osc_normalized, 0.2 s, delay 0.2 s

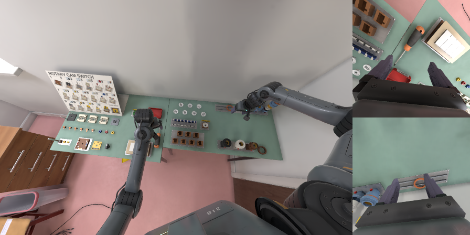R 407 -547 76, 11 -5 -99, 45 90 0, 65. L 462 45 126, 0 0 -100, 0 100 0, 94. Base. Camera 215 -19 821, 37 -13 -92, -33 -94 0

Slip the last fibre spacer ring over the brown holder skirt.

[0.144, -0.017, -0.053, -0.017, -0.012, 0.029, -0.37, 0.000, 0.000, 0.000, 0.000, 0.000, 0.000, -1.00, 0.000, 0.000, 0.000]
